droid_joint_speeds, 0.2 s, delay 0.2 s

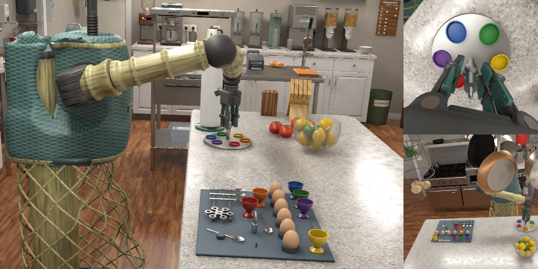R joints 108 0 74 98 -73 -72 -41, 577 275 95, -1 0 -100, 72 69 -1, 36. Torso joints 687. Base. Camera 750 -1898 665, -13 95 -28, 99 15 4

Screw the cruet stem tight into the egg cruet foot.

[-0.16, 0.02, 0.15, -0.02, -0.14, -0.19, -1.91, 0.68, 0.000, 0.000, 0.000, 0.00]
